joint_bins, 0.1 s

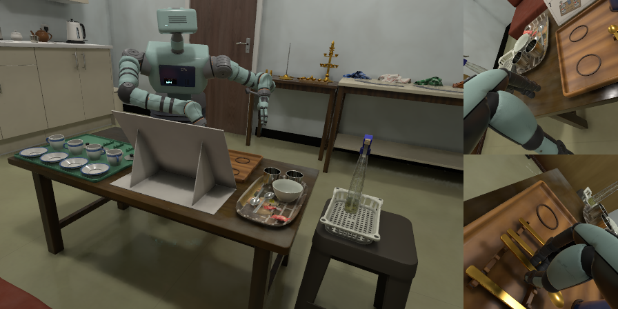R joints 97 18 -80 83 63 -57 49, 532 175 39, 0 0 -100, 46 89 0, 6, tips 13 30 105, 18 49 105, 4 48 106. L joints -9 63 41 135 85 -83 48, 450 420 165, 0 0 -100, -100 0 0, 81, tips 13 11 103, 18 -89 104, 3 -89 105. Torso joints 17. Base. Camera 1774 108 497, -92 12 -36, 11 99 6

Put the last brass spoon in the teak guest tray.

128 128 127 128 127 129 125 0 128 128 128 128 128 128 128 128 128 128 128 128 128 128 128 128 255 128 128 128 128 128 128 128 128 128 128 128 128 128
